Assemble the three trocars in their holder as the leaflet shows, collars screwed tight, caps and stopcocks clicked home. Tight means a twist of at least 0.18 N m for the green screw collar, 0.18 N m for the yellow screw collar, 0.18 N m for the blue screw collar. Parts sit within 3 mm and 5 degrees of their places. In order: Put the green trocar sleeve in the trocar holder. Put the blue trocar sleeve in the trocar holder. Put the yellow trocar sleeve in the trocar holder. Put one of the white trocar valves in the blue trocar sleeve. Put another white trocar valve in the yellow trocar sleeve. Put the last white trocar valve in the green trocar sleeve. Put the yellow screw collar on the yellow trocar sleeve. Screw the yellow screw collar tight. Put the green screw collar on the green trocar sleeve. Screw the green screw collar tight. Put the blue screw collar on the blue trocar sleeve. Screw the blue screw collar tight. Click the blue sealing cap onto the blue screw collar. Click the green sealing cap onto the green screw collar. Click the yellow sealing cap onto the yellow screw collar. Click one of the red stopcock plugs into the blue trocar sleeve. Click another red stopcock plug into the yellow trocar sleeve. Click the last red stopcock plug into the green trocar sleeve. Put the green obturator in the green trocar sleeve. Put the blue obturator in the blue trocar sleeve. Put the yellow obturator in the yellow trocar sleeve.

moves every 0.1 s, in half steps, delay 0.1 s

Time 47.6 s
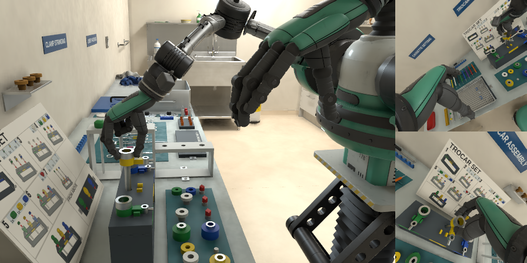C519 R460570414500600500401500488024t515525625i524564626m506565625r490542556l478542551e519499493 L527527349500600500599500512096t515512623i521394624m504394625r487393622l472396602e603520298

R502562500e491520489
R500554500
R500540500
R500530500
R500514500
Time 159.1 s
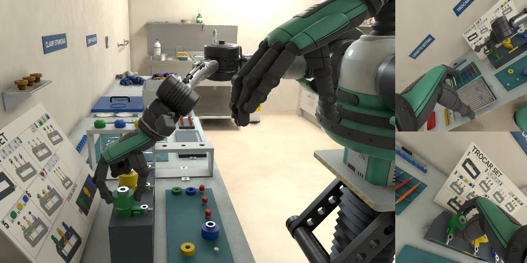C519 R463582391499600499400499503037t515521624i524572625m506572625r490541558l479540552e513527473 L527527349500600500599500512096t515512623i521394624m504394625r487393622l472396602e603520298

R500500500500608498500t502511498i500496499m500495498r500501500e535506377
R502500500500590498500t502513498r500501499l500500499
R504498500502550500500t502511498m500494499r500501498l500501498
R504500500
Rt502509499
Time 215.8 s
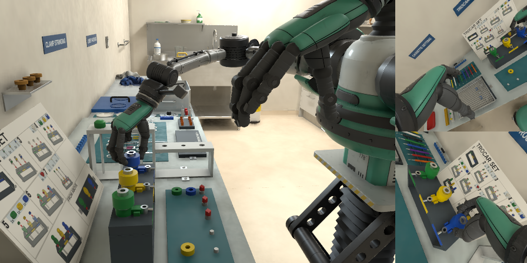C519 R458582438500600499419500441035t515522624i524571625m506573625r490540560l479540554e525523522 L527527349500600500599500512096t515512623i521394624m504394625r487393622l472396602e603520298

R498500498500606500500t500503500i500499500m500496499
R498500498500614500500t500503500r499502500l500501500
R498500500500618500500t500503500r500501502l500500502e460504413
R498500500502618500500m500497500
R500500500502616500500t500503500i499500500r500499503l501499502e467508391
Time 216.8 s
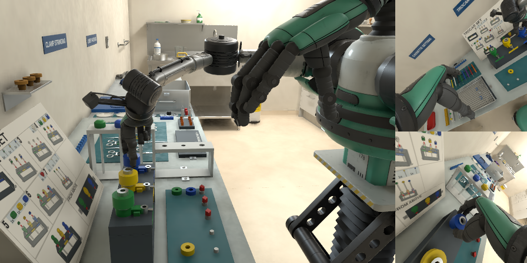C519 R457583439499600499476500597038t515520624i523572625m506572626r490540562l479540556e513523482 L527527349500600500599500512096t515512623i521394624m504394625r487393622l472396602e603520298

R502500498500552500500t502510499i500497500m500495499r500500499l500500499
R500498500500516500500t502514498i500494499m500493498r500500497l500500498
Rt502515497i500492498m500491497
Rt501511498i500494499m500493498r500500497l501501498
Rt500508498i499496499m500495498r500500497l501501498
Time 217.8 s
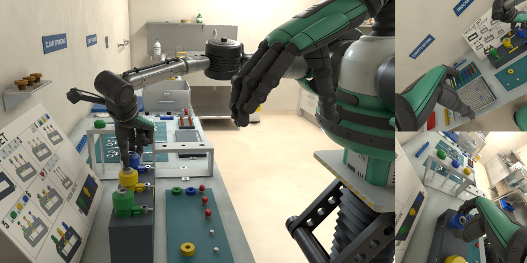C519 R457583438499600500517500599038t516520624i524572625m506573626r490541560l478540555e513525471 L527527349500600500599500512096t515512623i521394624m504394625r487393622l472396602e603520298

R500498502500414500500t500498500i500503500m500503500
R502500502500388500500t499495500i500505500m500505500r500500502l500500502e501464595
R504500500500378500500t499495500r500499503
R504498500500376500500m500502500
R504500500500374500500t500499500r500500502l500500502e527478612
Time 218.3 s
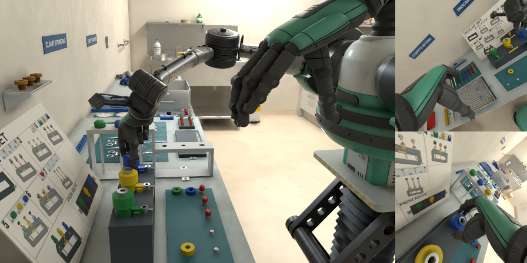C519 R457582438499600500444500583048t515516624i524578625m506578626r490540562l478540556e513518490 L527527349500600500599500512096t515512623i521394624m504394625r487393622l472396602e603520298

R502500500500374500500r500500502
R502500500500376500500r500500502
R502498500500382500500r500500502l501499502e538504585
R500498502498392500500e533496564
R500498502498400500500
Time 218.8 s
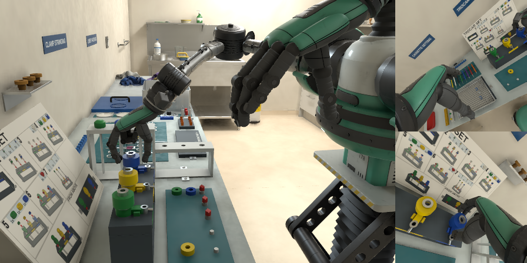C519 R458583438500600500401500489049t515515624i524579625m506579626r490540565l478539559e522516515 L527527349500600500599500512096t515512623i521394624m504394625r487393622l472396602e603520298

R498500502498408500500
R498500500498414500500
R496498500498420498500
R496498500500418498500e488548486
R498500500500412500500e485572476
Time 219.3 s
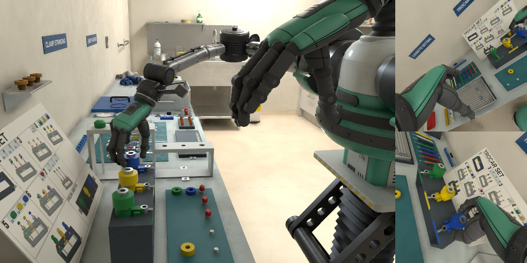C519 R458582439500600500438500421049t515515624i524579625m506579626r490540566l479539560e525520522 L527527349500600500599500512096t515512623i521394624m504394625r487393622l472396602e603520298

R500502500498404500500e477580455
R500502502500394500500
R500502500500390500500
R500498498498424500500
R500498498500468500500
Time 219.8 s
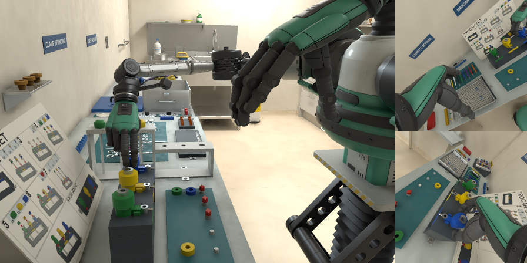C519 R457582439500600500519500402049t515515624i524579625m506579626r490540566l479539560e518534508 L527527349500600500599500512096t515512623i521394624m504394625r487393622l472396602e603520298

hold
hold
R500500502500500500500
hold
Rt500506500i500494500m500494500
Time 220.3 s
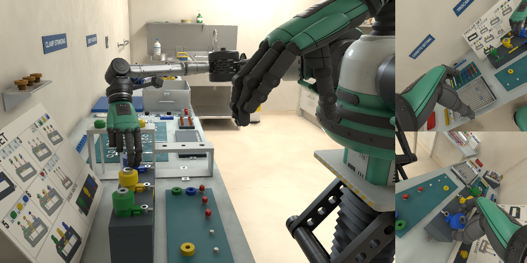C519 R457582439500600500533500406049t515515624i524579625m506579626r490540566l479539560e517534503 L527527349500600500599500512096t515512623i521394624m504394625r487393622l472396602e603520298

Rt500511500i500490500
R500498500502502500500t500506500i500495500m500494500
R502498500502504500500t500504500i500495500m500494500
R502498500500512500500t500509498i499495499m500495498l500500499
R500500502498526500500t502530490i498485496m500486494r500500498l500500498
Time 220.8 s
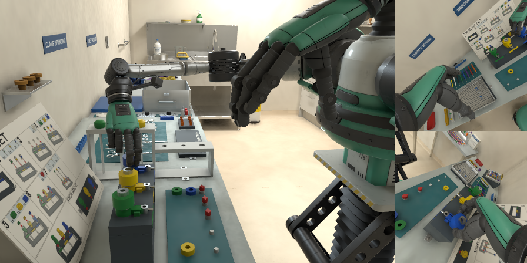C519 R457582439500600500532500405037t515520625i524572626m506573626r490540566l479539560e517534503 L527527349500600500599500512096t515512623i521394624m504394625r487393622l472396602e603520298

R500500502500550500500t504539485i498481495m499482493r500500497l501500497
R500500502500582500500i498482495e533492576
R502498500500600502500i497480494m499481493r500500497l501501497
R502498500500602502500r500500497
R502498500500596500500t504536486i497479494m500480493l500500498
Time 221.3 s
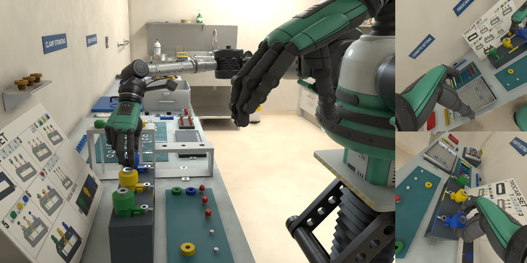C519 R457583439500600500480500402033t515524624i525571625m505572625r491540563l479539557e522533517 L527527349500600500599500512096t515512623i521394624m504394625r487393622l472396602e603520298

R500500500498592500500i497480494r500500497l500500498
R500500500500592500500t504534487i497481494m501482493l500500498
R500498500500596500500t503530490i498483496m501484495r500501497l500501498
R500498500500602500500t503526492i498485496m501486495l500501498
R498498500500608500500t502523493i498486497m500487496r499501498
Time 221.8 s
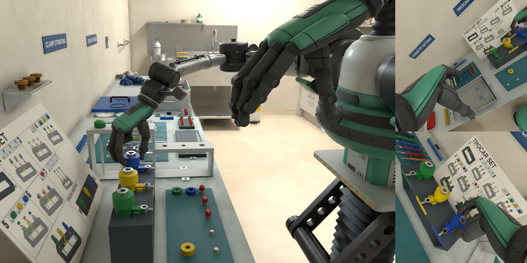C519 R458583438500600500414500448033t515523624i524571625m506572625r491540559l479540553e525528522 L527527349500600500599500512096t515512623i521394624m504394625r487393622l472396602e603520298

R498500498500612500500t502521494i498487497m500488496r499501499l500501499e462498431
R498500498500614500500t502520494i498488497m500489496l500501499
R498498500502614500500r500501499
R498500500502614500500t503525493i497487497m499487496r500502499e464508395
R500498500502616500500t506531490i497484496m499484494
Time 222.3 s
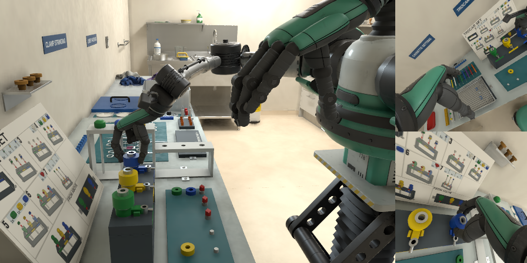C519 R457583438499600498409500540034t514522624i525570625m507572625r490541557l478541551e517528506 L527527349500600500599500512096t515512623i521394624m504394625r487393622l472396602e603520298

R502498500502604498500t509534488i497484495m499483493e481502403
R502500500500584498500t513534489m499482493e489488422
R504498500500556498500t516532490
Rt519531490i497486496e497490473
R508500503500510498500t519528491i497489497m498483494
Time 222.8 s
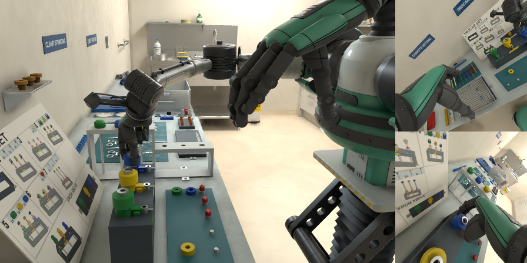C519 R456583438499600499464500593032t506524623i525568625m508574626r490543556l478541551e513528486 L526527349500600500599500512096t515512623i521394624m504394625r487393622l472396602e603520298

Rt519525493i497490498m498485495
Rt519523494i497491498
Rt508512498i498495499m499492498
R508500501t496500499i500500499m500499500
Rt495500499m500501500
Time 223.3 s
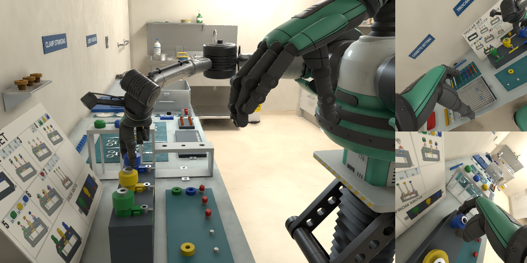C519 R456583438499600500466500594033t512523624i525568625m508574626r490543556l478541551e513527485 L526527349500600500599500512096t515512623i521394624m504394625r487393622l472396602e603520298

Rt496499500i500501500m500501500
Rt498499500i500501500m500502500
Rt499498500i500502500m500502500
R502500500500500500500t502492500i499509500m499507499r500499504l500500502
Rt505490500i499513500m499508499l500499503
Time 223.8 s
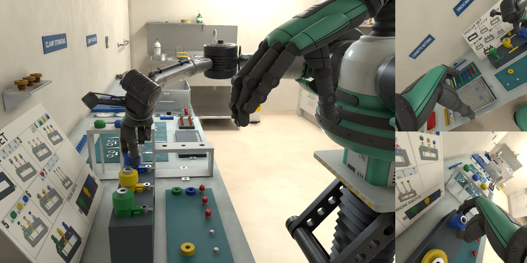C519 R457582438499600500468500595039t508521624i526571625m508577626r490543556l478541551e513527485 L527527349500600500599500512096t515512623i521394624m504394625r487393622l472396602e603520298

Rt506492500i498511500m499505499r500498507l501498506
Ri499504500m499501500
Rr500501503l500500503
Rr500500502l500500502
R500492500t501500501r500500502l500500502
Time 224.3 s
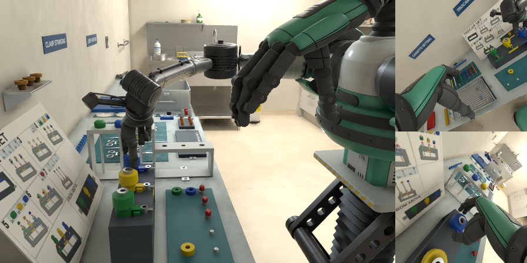C519 R457583438499600500468500595057t514511624i524583625m506583625r490541563l479540557e513527485 L527527349500600500599500512096t515512623i521394624m504394625r487393622l472396602e603520298

R500476500r500499502e500480500
R500464500e500472500
R500460500
R511472507500494500500
R526490517500484500500
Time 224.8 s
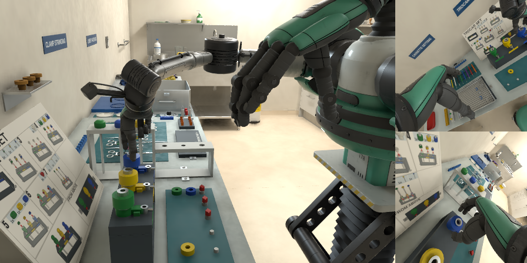C519 R457577438499600500468500595057t515511625i524583625m506583625r490541566l479540559e513523485 L527527349500600500599500512096t515512623i521394624m504394625r487393622l472396602e603520298

R535504524500470500500
R532510522500454498500
R526510519500444498500
R526512517500440500500
R528512517500438500500e525494576
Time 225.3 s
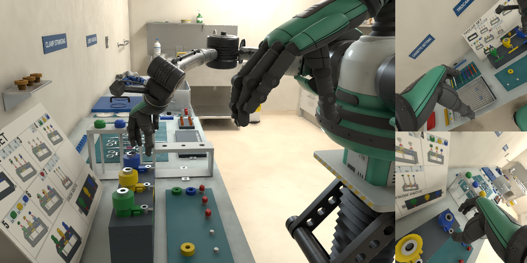C519 R464577443499600500441500581057t515511625i524583625m506583625r490541566l479540559e515522499 L527527349500600500599500512096t515512623i521394624m504394625r487393622l472396602e603520298

R528514519500438500500e530490572
R530514522500438500500
R534516522500440500500
R537522525500440498500
R537520525500440498500
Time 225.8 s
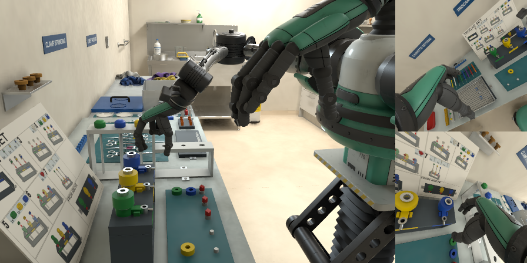C519 R472581448499600500408499538057t515511625i524583625m506583625r490541566l479540559e523521519 L527527349500600500599500512096t515512623i521394624m504394625r487393622l472396602e604520298

R537520525500440500500
R537520525500440500500
R535522524498438500500
R532522522498438498500
R530522522500440500500
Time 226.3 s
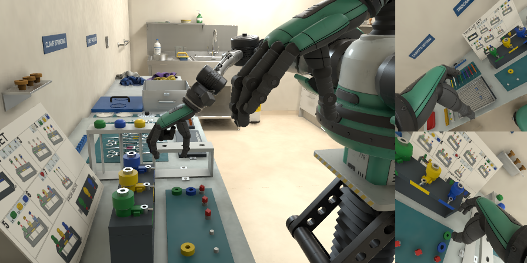C519 R481586454499600500401499485057t515511625i524583625m506583625r490541566l479540559e538524536 L527527349500600500599500512096t515512623i521394624m504394625r487393622l472396602e604520298

R528522519500440500500
R526524517500438500500
R522522517500438500500
R524526517500438500500
R526536519500440500500e519500510
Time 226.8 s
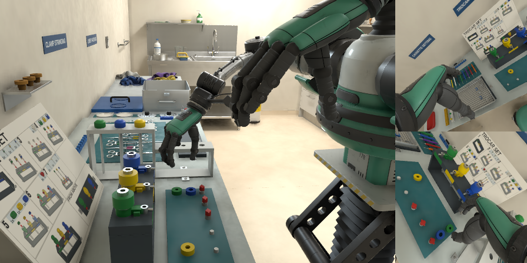C519 R488592458500600500423499436057t515511625i524583625m506583625r490541566l479540559e550526545 L527527349500600500599500512096t515512623i521394624m504394625r487393622l472396602e604520298

R524544519500440500500
R520546515500438500500
R515546508500444500500
R507546505500456500500
R504536502500472500500
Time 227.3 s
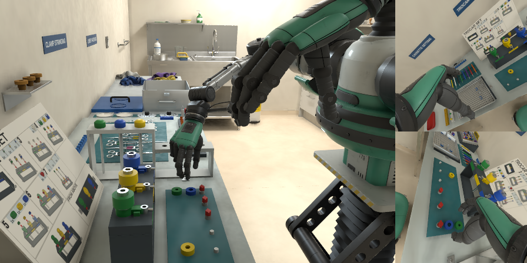C519 R494602462500600499465499406057t515511625i524583625m506583625r490541566l479540559e552528546 L527527349500600500599500512096t515512623i521394624m504394625r487393622l472396602e603520298

R502518500500486500500
hold
hold
hold
hold
hold
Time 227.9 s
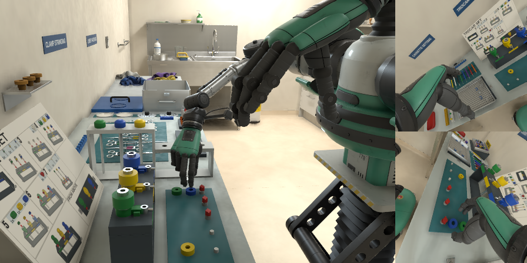C519 R494607463500600500477499403057t515511625i524583625m506583625r490541566l479540559e549529545 L527527349500600500599500512096t515512623i521394624m504394625r487393622l472396602e603520298

hold
R502498500
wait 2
R500500500
R500512500t500504500i500495500m500495500
R500530500
R500544500t500504500i500495500m500495500
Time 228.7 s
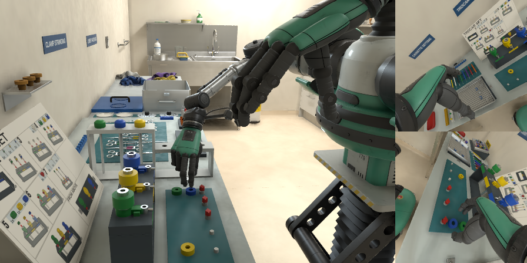C519 R494608463500600499477499403055t515512625i524582625m506582625r490541566l479540559e549529545 L527527349500600500599500512096t515512623i521394624m504394625r487393622l472396602e603520298

R500546500t500504499
R500534500t502520497i499490499m500490498r500500498l500500499
R500516500t500502500i500499500m500498500r500500501l500499500
Rm500501500
R500500500t499491501
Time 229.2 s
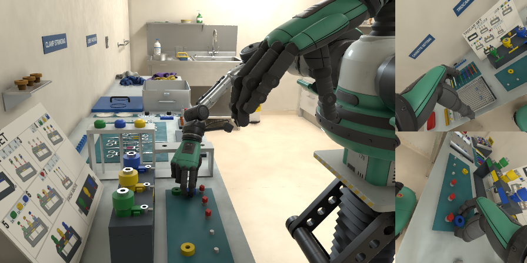C519 R494617463500600500477500403031t516526623i523572625m506572624r490541565l478539559e547532543 L527527349500600500599500512096t515512623i521394624m504394625r487393622l472396602e603520298

Rt500493500
Rt500504500i500496500m500496500
hold
Rt500505500m500496500
Rt500499500i500495500m500495500
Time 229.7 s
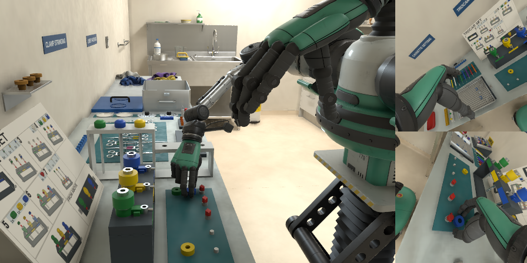C519 R494617463500600499477499403038t515521624i524574625m506573625r490541566l478539559e547532543 L527527349500600500599500512096t515512623i521394624m504394625r487393622l472396602e603520298

Rt500499500
Ri500495500m500496500
Ri500495500m500496500
Ri500495500m500496500
Ri499494500m500495500
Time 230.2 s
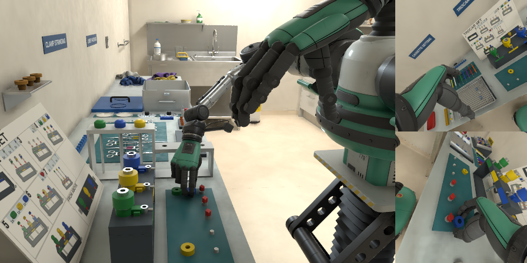C519 R494616462500600499477499403034t515520624i524570626m506567625r490541566l478539559e547532543 L527527349500600500599500512096t515512623i521394624m504394625r487393622l472396602e603520298

Ri499494500m500495500
Ri499493499m500495500
Ri500492499m500495500
Ri500493499m500495500
Ri500494500m500495500
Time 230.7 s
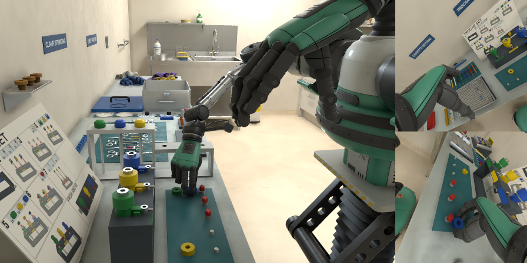C519 R494616462500600499477499403027t515520624i524563626m506560625r490541566l478539559e547532543 L527527349500600500599500512096t515512623i521394624m504394625r487393622l472396602e603520298

Ri500494500m500501500
Rt500503500i500499500m500499500
Rt501509499i499498499m500497499r500500499
Rt501514498i499496498m500494498r500500497l501501498
Rt501515497i499493497m499493497
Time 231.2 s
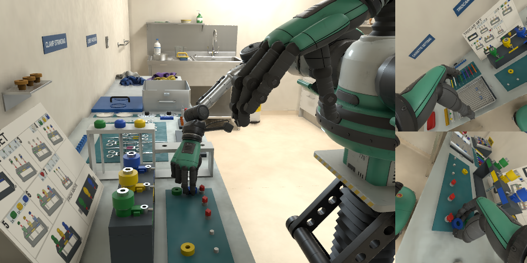C519 R494616463500600499477499403024t515520625i524559626m506558626r490541566l478539559e547532543 L527527349500600500599500512096t515512623i521394624m504394625r487393622l472396602e603520298

Ri499493497r500500497l501501497
R500494500t501514497i498492498m499492497r500500497
R500484500r500500497l500500498
R493456495498508502500r500500497l500500498e509482507
R483422488493524507500e522476515
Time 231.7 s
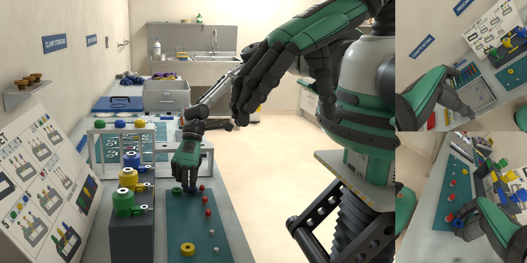C519 R494615463500600500477500403017t515524624i523557625m506555625r490541562l479540556e547532543 L527527349500600500599500512096t515512623i521394624m504394625r487393622l472396602e603520298

R472404481489536511500m500495498r500500497l500501498e524474515
R463410473486544512500
R452418466484548514500r500501497l500501498
R442424459484552514500
R433424454482554514500
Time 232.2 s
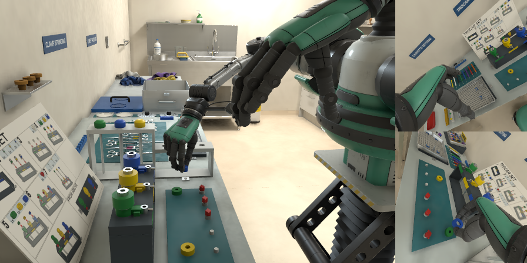C519 R486595457490599492449488415017t515524624i523556625m506555625r490541558l479541553e551526546 L527527349500600500599500512096t515512623i521394624m504394625r487393622l472396602e603520298

R428424449482554516500r499501499l500501499
R430430449484554516500
R437438454484554516500
R442448459484548514500
R448456464489534511500
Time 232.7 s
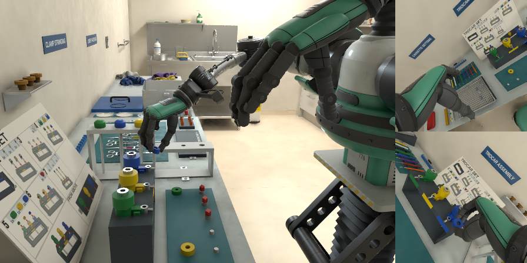C519 R469577445472595487420469448017t515524624i523556625m506555625r490542556l478542551e541526539 L527527349500600500599500512096t515512623i521394624m504394625r487393622l472396602e603520298

R461476473493520507500
R478502485498510504500e480502482
R493518495e491502491
R498514500500502502500
hold
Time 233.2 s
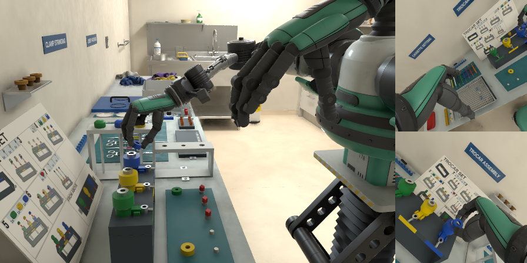C519 R460572439465593487414462465017t515524624i523556625m506555625r490542556l478542551e533527532 L527527349500600500599500512096t515512623i521394624m504394625r487393622l472396602e603520298

hold
hold
R496500500502498500500
R492500499502494500500t500510498i500495498m500496498r500501499
hold
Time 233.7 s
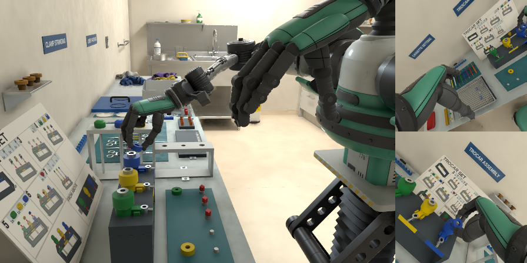C519 R460573439464592487415462465020t515522624i523558626m506556626r490542556l478542551e533528532 L527527349500600500599500512096t515512623i521394624m504394625r487393622l472396602e603520298

R496498500
hold
hold
R500504500
R498508500
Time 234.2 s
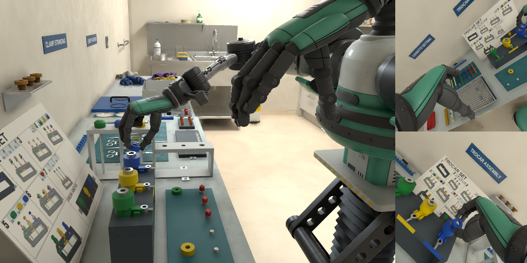C519 R459573439464592487415462463021t514521624i524558626m506557626r490543556l478542551e533527531 L527527349500600500599500512096t515512623i521394624m504394625r487393622l472396602e603520298

R498512500
R498510500
R496508498502500496500
R493504495505500491500
R489502495508502481500
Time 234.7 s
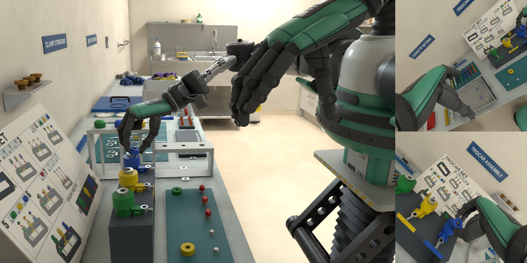C519 R458575439465593487415463463021t514521624i524558626m506557626r490543556l478542551e532528531 L527527349500600500599500512096t515512623i521394624m504394625r487393622l472396602e603520298

R486504496511502471500t502512498i498494498
R488504497514500463500
R491504495514500463500t503514497i498493497m500494497e472470462
R494506497511500471500t503512498i499493498m500495497e478476467
R498506498509500479500
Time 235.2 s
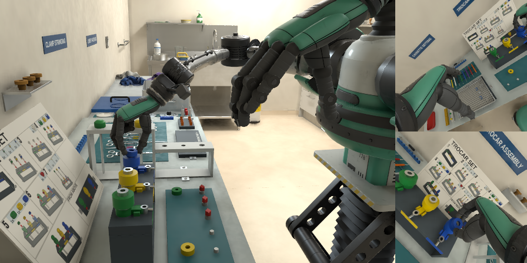C519 R456577438489599497409488461022t514521624i524558626m506557626r490543556l478542551e526523523 L527527349500600500599500512096t515512623i521394624m504394625r487393622l472396602e603520298

R500504500505500489500t502512498
R502504500
Rt501514498i498492497m499494498
R502502500500500500500t502515497m499493498
Ri498491497m500493497
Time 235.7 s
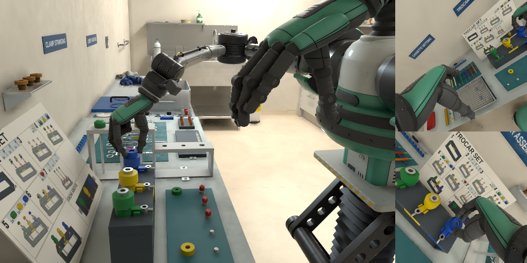C519 R456577438498600501408499461021t515522625i524559626m506557626r490543556l478542551e524521520 L527527349500600500599500512096t515512623i521394624m504394625r487393622l472396602e603520298

Rt502515497m500493497
Rt502512498i498493498m500495498
Rt500504499i499498499m499498499
Rt500499500i500501500m499501500
Rt500499500i500501500m500501500
Rt500498500i500502500m500502500
Rt500498500i500502500m500503500
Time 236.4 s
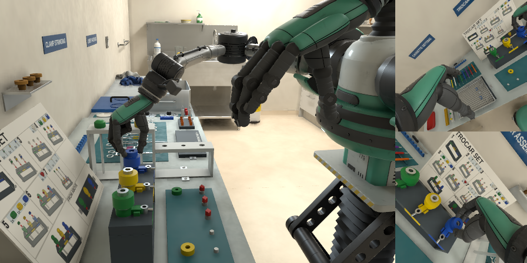C519 R456577438499600501408499460024t514520625i524560626m505558626r490543556l478542551e524521520 L527527349500600500599500512096t515512623i521394624m504394625r487393622l472396602e603520298

Rt500495500i500507500m500507500r500499501l500499501
Rt501492499i500515499m500518499r500499502l500500503
Rt501494500r500498506l500499504
Rt501498500m500510500r500499504l501497504
Rt500502500l501498505
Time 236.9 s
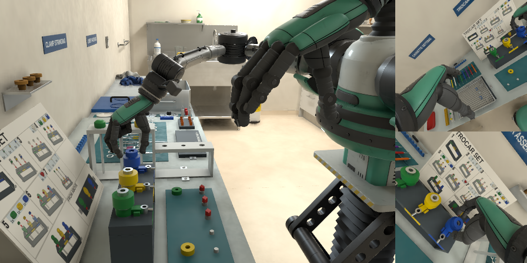C519 R456578438499600501408499461046t515513624i524573625m506574625r490541558l478541554e524521520 L527527349500600500599500512096t515512623i521394624m504394625r487393622l472396602e603520298

Rt500504500m501500500r500500502
R500498500t500504500
R502486502r500500502l500500502
R509474505r500500502
R533476512r500500502
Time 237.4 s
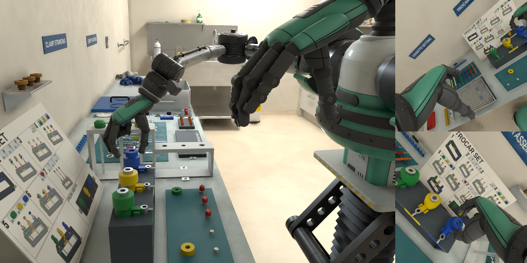C519 R456577438499600501408499461045t515517624i524576625m507576625r490541563l478539559e524521520 L527527349500600500599500512096t515512623i521394624m504394625r487393622l472396602e603520298

R554488519r500500502l501500500
R542500517r500500502
R519510508
R504526502
R502538500
